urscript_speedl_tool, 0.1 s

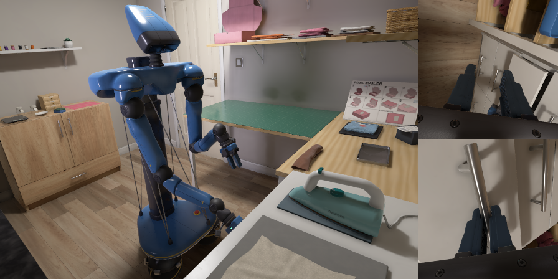R 139 824 845, 65 53 -54, -41 85 34, 12. L 117 643 1244, 38 87 -32, 66 -50 -56, 36. Base. Camera 1380, -2 36 93, 100 6 0

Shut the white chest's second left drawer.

speedl(in_tool([-0.002, -0.054, 0.086, 0.00, 0.00, 0.00]), a=5) # right
rq_move(255) # right
speedl(in_tool([0.000, 0.000, 0.000, 0.00, 0.00, 0.00]), a=5) # left
rq_move(156) # left
set_base([0.000, 0.000, 0.00])
